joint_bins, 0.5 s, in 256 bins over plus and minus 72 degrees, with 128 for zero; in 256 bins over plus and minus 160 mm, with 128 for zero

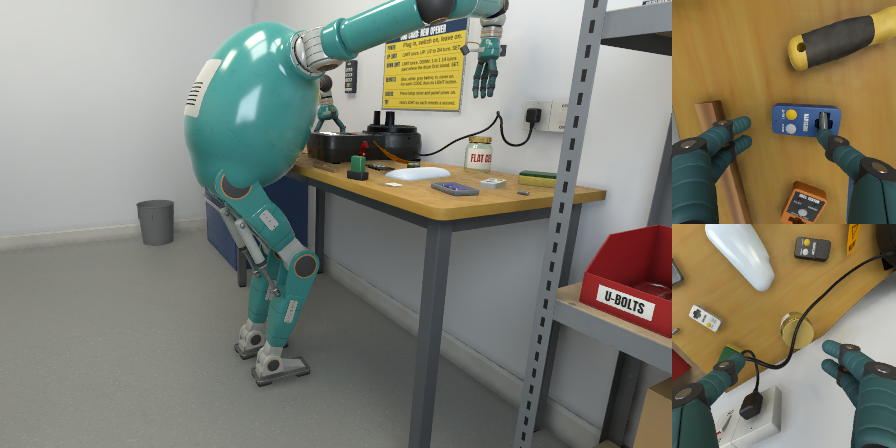R joints 121 92 -85 84 106 -97 -39, 524 -430 992, 0 0 -100, 52 85 0, 84, tips 0 -52 145, 12 50 147, -12 50 147. L joints -41 129 49 127 85 -50 53, 408 282 800, 16 -3 -99, -96 22 -16, 72, tips 0 45 146, 12 -44 147, -12 -44 147. Torso joints 388. Base. Camera -532 -1382 936, 49 83 -26, 87 -50 3

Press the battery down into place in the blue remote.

128 128 128 128 128 128 128 171 128 128 128 128 128 128 128 128 128 127 130 128 126 129 129 128 144 128 128 128 128 128 128 128 128 128 128 128 128 128
